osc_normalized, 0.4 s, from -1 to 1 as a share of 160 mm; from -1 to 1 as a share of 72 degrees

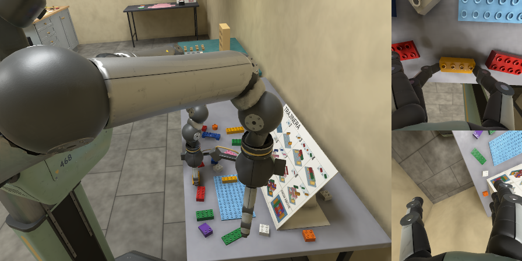R 542 35 1094, 0 0 -100, 0 100 0, 126, tips 0 -75 145, 23 74 147, 0 74 147, -23 74 147. L 272 379 773, 1 1 -100, 36 -93 -1, 57, tips 0 39 145, 23 -98 133, 0 -36 146, -23 -98 132. Base. Camera 572 -357 1558, -30 77 -57, 94 32 -6

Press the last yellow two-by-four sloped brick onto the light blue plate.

[0.000, 0.000, 0.000, 0.000, 0.000, 0.000, -1.00, 0.000, 0.000, 0.000, 0.000, 0.000, 0.000, 0.000, 0.000, 0.000, 0.000, 0.000, 0.000, 0.040, -0.023, 0.160, -0.001, 0.001, 0.044, 0.34, 0.000, -0.036, -0.011, 0.000, 0.043, 0.032, 0.000, 0.036, -0.017, 0.000, 0.049, 0.033, 0.000, 0.000, 0.000]
